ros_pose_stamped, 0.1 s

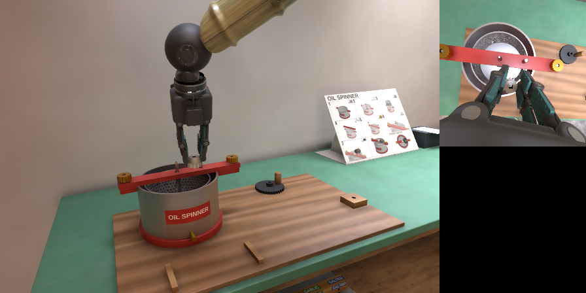R 854 -143 225, 31 -14 -94, -40 -92 1, 26. Camera 300 163 410, 79 -54 -28, -58 -82 -5
pose: {position: {x: 0.8539, y: -0.1434, z: 0.2246}, orientation: {x: 0.965, y: -0.198, z: 0.169, w: 0.039}}
gripper: {position: 0.0262}

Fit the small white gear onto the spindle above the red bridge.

pose: {position: {x: 0.8799, y: -0.1238, z: 0.2293}, orientation: {x: 0.964, y: -0.197, z: 0.173, w: 0.038}}
gripper: {position: 0.0140}
